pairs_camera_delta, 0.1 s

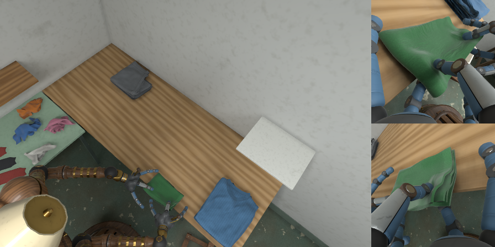R -110 523 1627, 11 -47 88, -15 86 48, 7, tips 0 -13 181, 115 0 177, 0 14 181, -115 0 177. L -236 433 1688, 83 44 35, 45 -14 -88, 6, tips 0 14 181, 122 0 174, 0 -11 181, -125 0 172. Base. Camera 2520, 6 -49 -87

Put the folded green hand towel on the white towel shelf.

R: position x=+0 y=+0 z=+0 rotation rx=+0.0 ry=+0.1 rz=-0.1 grip=-7 thumb thumb_x=+0 thumb_y=+10 thumb_z=-5 index index_x=+1 index_y=+0 index_z=+0 middle middle_x=+0 middle_y=-14 middle_z=-8 ring ring_x=-1 ring_y=+0 ring_z=+0 | L: position x=+0 y=+0 z=+0 grip=-6 thumb thumb_x=+0 thumb_y=-19 thumb_z=-11 index index_x=-6 index_y=+0 index_z=+3 middle middle_x=+0 middle_y=+26 middle_z=-16 ring ring_x=+6 ring_y=+0 ring_z=+4 | base forward=+0 left=+0 turn_left=+0.0
